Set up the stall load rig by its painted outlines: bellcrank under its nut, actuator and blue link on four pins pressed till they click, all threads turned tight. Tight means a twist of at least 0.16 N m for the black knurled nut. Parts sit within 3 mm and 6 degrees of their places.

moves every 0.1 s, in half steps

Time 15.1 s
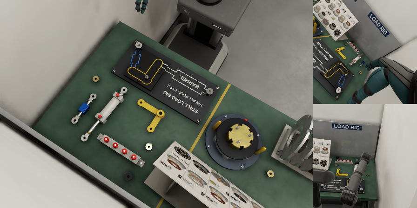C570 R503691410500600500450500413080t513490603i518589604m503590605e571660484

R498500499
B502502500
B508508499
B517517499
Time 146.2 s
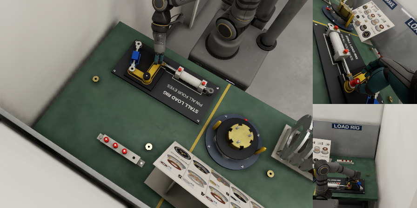C570 R513745385497600496488496401034t512516605i518564606m503563605e582660408

R468458402501516498500e508502482
R460474385501518498500e487500505
R457490377501520498500m501501500
R457496373501520498500
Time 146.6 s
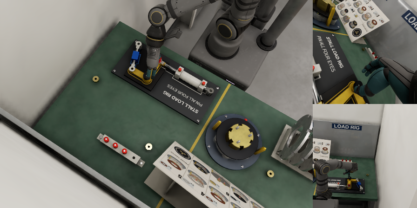C570 R507741367498600498477498403039t512513605i518566606m503565605e581660407

R457498373500522500500
R457496373500522500500
R456496370497522501500
R456500368498520499500
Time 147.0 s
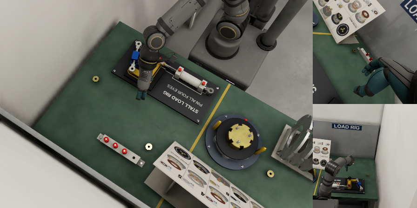C570 R500740345499600499465499406040t512513605i518566606m504566605e566662415

R456502368498520499500
R456504370500520500500
R457504371502522501500
R457504373502522501500
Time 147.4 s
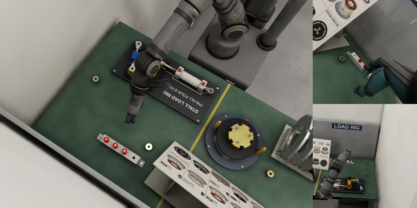C570 R492740323500600499454499411040t512513605i518566606m504566605e552669406

R457508373502522501500
R458512375500520500500
R463526389500518500500
R469536405499516502500
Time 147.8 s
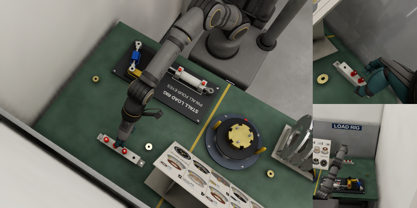C570 R486742302501600500444500417040t512513605i518566606m504566605e545679389

R479544435
R487542461501506503500
R493530486
hold
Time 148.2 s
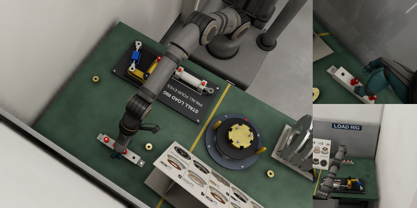C570 R483748296501600500440500420040t512513605i518566606m504566605e542687380

R498504499
hold
hold
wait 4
R502514501t501506500i500494500m500495500
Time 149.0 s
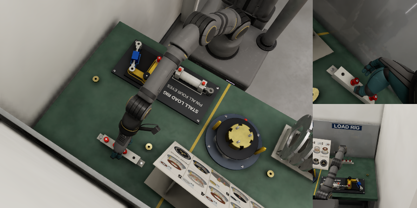C570 R483749296500600500440500420039t512513605i518565606m504565605e542687380

R503528499
R503538499i500494500m500495500
R500538500t500505500i500494500m500495500
R500530500t500505500i500494500m500495500
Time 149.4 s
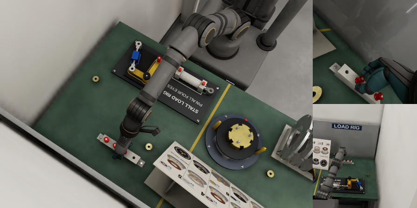C570 R484755295500600500440500420025t513520605i518557606m504558605e542688379

R500520500i500494500m500495500
R500510500t500505500i500494500m500495500
Rt500505500i500494500m500495500
Rt500505500i500493500m500495500
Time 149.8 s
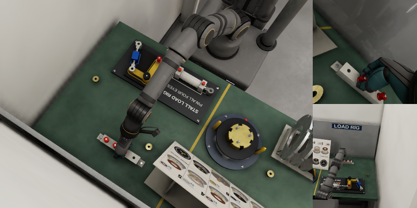C570 R484757295500600500441500420013t513526605i518551606m504552605e542689379

Rt500505500i500498500m500495500
Ri500499499m500495500
Rt500502500i500498499m500499500
Rt500507497i499490497m500498498
Rt501514495i499487496m500496497
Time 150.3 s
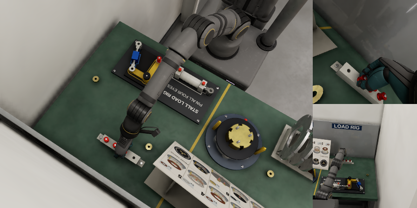C570 R484757295500600500440500420009t513528605i518550606m504550605e542689379

Rt501513496m500496498
R499496502t501514495i499487496m500495498
R499478502t501515495i499487495
R501456503t501517494i499486495
R511422509500504500500
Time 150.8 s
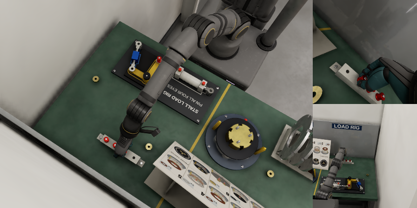C570 R484754295500600500440500420008t513528604i518548606m503549605e542688380

R524404520500510500500
R549406537500522500500t503517494
R572424555500530500500
R589450569500538500500
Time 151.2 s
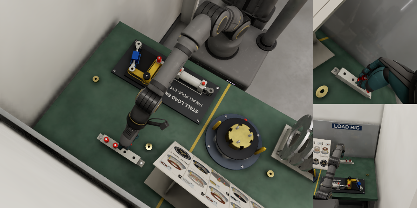C570 R491739300500600500433500426007t512528604i518548606m503549605e551677384

R600472576500542500500
R602488579500546500500
R604496580501546498500
R602500579501546498500
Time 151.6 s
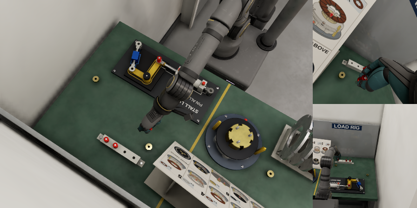C570 R508736314500600499416499446007t512528604i518548606m503549605e569665394

R603500577501546498500
R603502577503546499500
R603500577503546499500
R605502578502546501500
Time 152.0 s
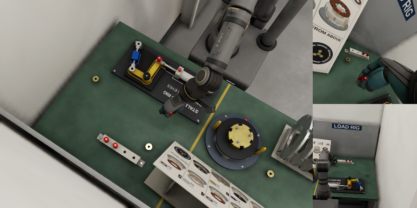C570 R526736327500600499404500471007t512528604i518548606m503549605e579661405

R605500578502546501500
R603500577502546501500
R603500577501546498500t504517494m500494498
R603506577501544498500
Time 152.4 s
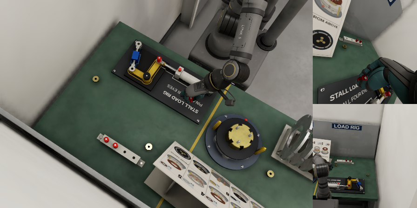C570 R544736341499600499400499497007t512528604i518548606m503549605e585660416

R601510577501544498500e527504543
R593518571503540499500
R580526560503536499500
R556532541503526497500
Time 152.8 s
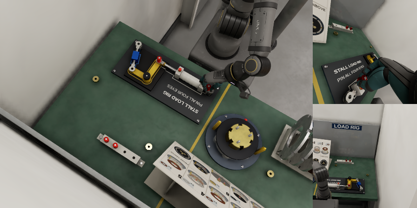C570 R561738353499600499402499521007t513528605i518548606m503548605e589661423

R533534524
R515526511501508498500
hold
hold
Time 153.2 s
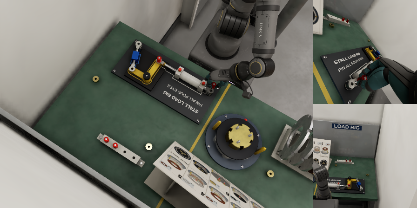C570 R565743356499600499404500529007t513528605i518548606m503548605e589661422

R498500499501500498500
hold
hold
hold
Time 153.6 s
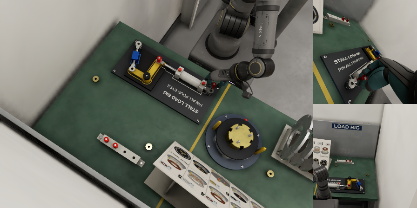C570 R565743356500600499404500529007t513528605i518548606m503548605e589661422

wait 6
R496502498501500503500
R497506497499500506500
R499512497498500510500
R499514497
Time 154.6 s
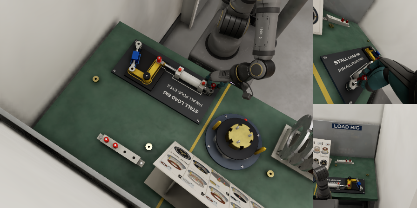C570 R565744356496600499404497529007t513528605i518548606m503548605e589660420

R498514499
R498514499
R497514501
R498514499
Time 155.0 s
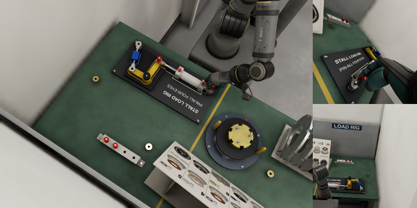C570 R565747356495600498404496529007t513528605i518548606m503548605e588660419

R498514499
R498512499
R497510501
R497508501
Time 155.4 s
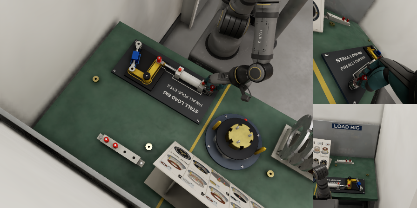C570 R565749356495600498404496529007t513528605i518548606m503548605e588660417

R497510501
R497512501
hold
hold
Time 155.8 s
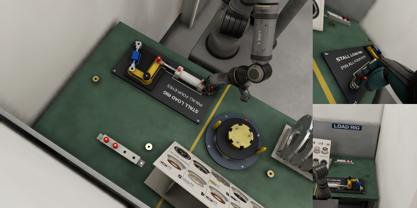C570 R565750356495600499404496529007t513528605i518548606m503548605e588660416

hold
R499508497
R498514499
R498518499
R498520499
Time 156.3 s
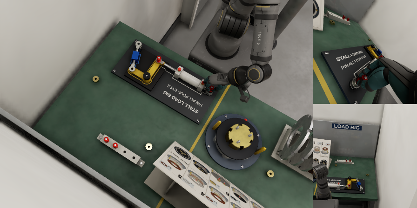C570 R565751356495600499404496529007t513528605i518548606m503548605e588660415

R499522497
R497524497t501517494m501496498
R496524498
R496522498
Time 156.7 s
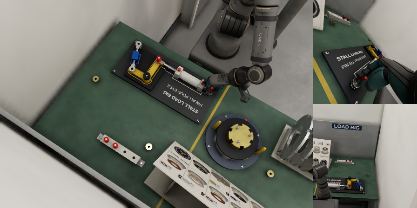C570 R565752356494600499404494529007t513529604i518548606m503549605e587660414

R496514498
R496506498
R496500498
R496498498
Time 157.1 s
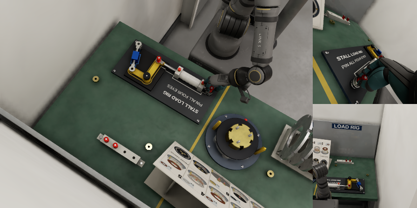C570 R565752356494600499404494529007t513529604i518548606m503549606e587660414

R496496498
R496498498499498497500
hold
R496498498
hold
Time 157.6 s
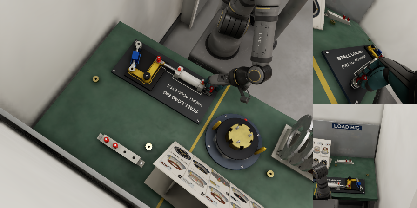C570 R565752356494600499404495528007t513529604i518548606m503549606e587660415

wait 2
Rt501508498i499493498m500498499
R496500498t501500500i500499500m500501500
R496502498t500499500i500501500
Rt500499500i500501500m500502500
Rt500498500i500502500m500503500
R495498498t500497500i500502500m500504500
R494478499t500492499i500510498m500511499
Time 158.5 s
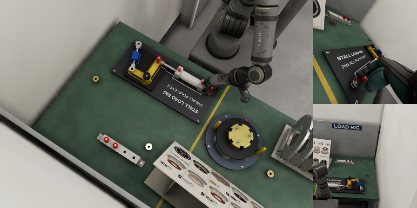C570 R565752356495600499404495528013t513525605i519552607m503550605e587660415

R488454497t500488500i499515498m501518499
R459442479499490497500t500489500m501522499
R427444458501480498500i499507500m501519499
R398462439501472498500t500497500m500503500
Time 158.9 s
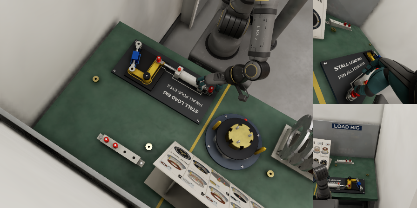C570 R558743352496600499402496522043t513513605i518566605m504572604e588660419

R386478431500470500500m500496501
R380492426500468500500i500499500m500494501
R378496425498466499500
R376500424501466498500
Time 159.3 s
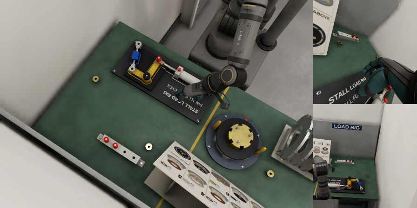C570 R538741339497600499400497503040t513513605i517566605m504566605e584660411

R377500427501466498500
R378500425500466500500
R378500425498466499500
R376500424498466499500
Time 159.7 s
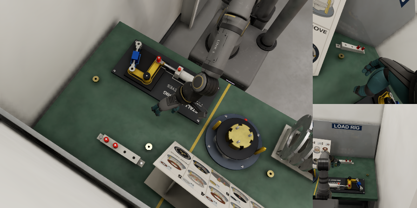C570 R517741326499600499401499483040t513513605i517566605m504566605e576662400

R376500424498466499500
R376500424500466500500
R378502425500464500500
R378504425500464500500
